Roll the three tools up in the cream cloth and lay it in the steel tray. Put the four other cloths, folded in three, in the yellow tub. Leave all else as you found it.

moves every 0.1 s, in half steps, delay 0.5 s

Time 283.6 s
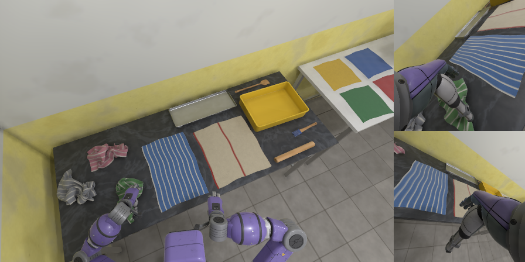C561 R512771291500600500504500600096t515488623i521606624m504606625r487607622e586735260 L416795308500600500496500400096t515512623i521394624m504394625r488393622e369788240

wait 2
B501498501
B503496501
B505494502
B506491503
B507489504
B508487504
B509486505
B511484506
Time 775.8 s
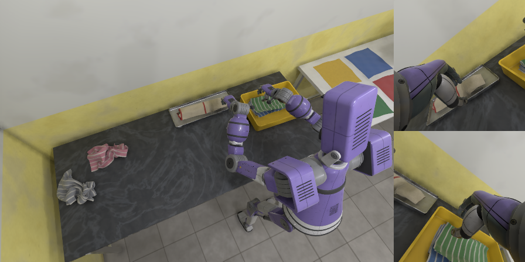C561 R598779465492598520467479592040t515519624i521574626m504574625r487575621e673767402 L543780445493598519533521408040t515481624i521426625m504425625r487425622e544771346

B501538500
B501539499
B502540499
B502540500
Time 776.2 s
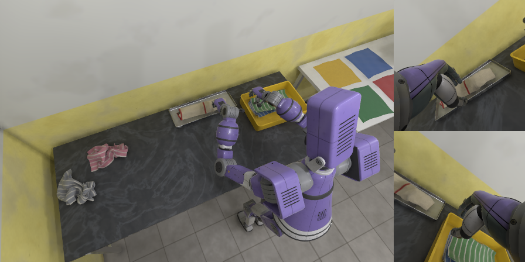C561 R583779459492598520467479592040t515519624i521574626m504574625r487575621e658767397 L528780439493598519533521408040t515481624i521426625m504425625r487425622e529771341

B502541500
B502540500
B502541499
B501541499
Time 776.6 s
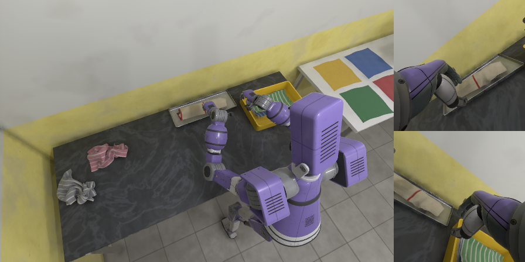C561 R568779453492598520467479592040t515519624i521574626m504574625r487575621e642767391 L512779434493598520533521408040t515481624i521426625m504425625r487425622e514771335

B501541500
B502542500
B502543500
B502543499
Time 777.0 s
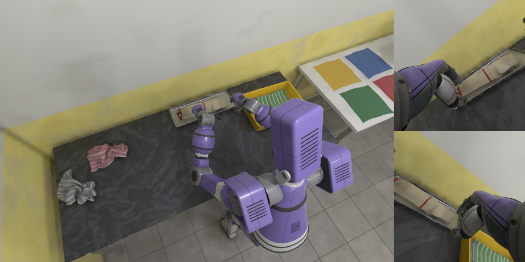C561 R551779448492598520467479592040t515519624i521574626m504574625r487575621e626767385 L496779428493598520533521408040t515481624i521426625m504425625r487425622e497771330

B502542499
B502542500
B501542500
B501542500
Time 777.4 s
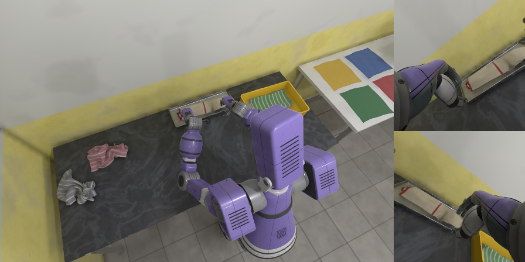C561 R535779441492598520468479592040t515519624i521574626m504574625r487575621e609767379 L479779422493598520533521408040t515481624i521426625m504425625r487425622e480771324

B502542499
B502542499
B502543500
B501542500
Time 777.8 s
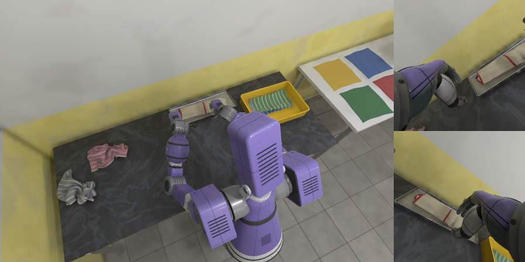C561 R518779435492598520468479592040t515519624i521574626m504574625r487575621e592767373 L462780416493598519532521408040t515481624i521426625m504425625r487425622e463771318

B501541500
B502540499
B502541499
B502542500
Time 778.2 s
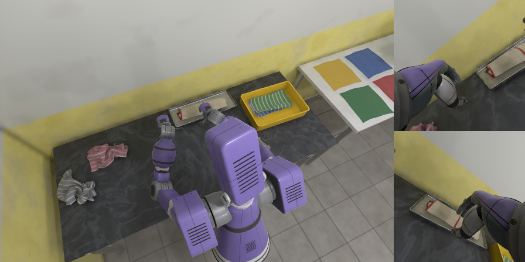C561 R501779429492598520468479592040t515519624i521574626m504574625r487575621e575767366 L445780410493598519532521408040t515481624i521426625m504425625r487425622e446771312

B502541500
B502540500
B501539499
B501539499
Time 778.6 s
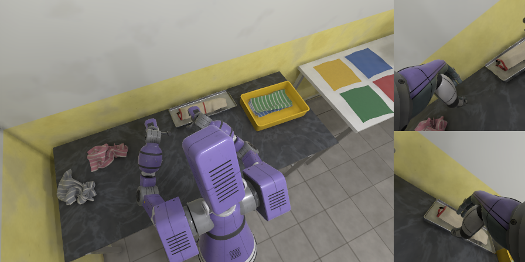C561 R485779424492598520468479592040t515519624i521574626m504574625r487575621e558767360 L429779404493598520532521408040t515481624i521426625m504425625r487425622e430771306

B501538500
B502538500
B502538500
B502537499
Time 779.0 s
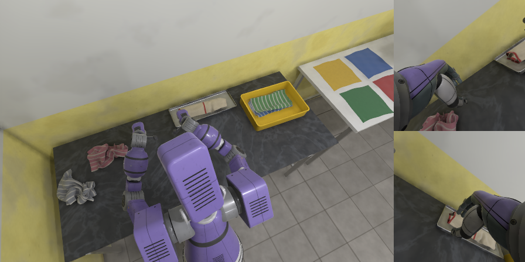C561 R468779418493598520468479592040t515519624i521574626m504574625r487575621e542767355 L413780398493598520532521408040t515481624i521426625m504425625r487425622e413771300

B501535500
B501536500
B501535500
B502534499
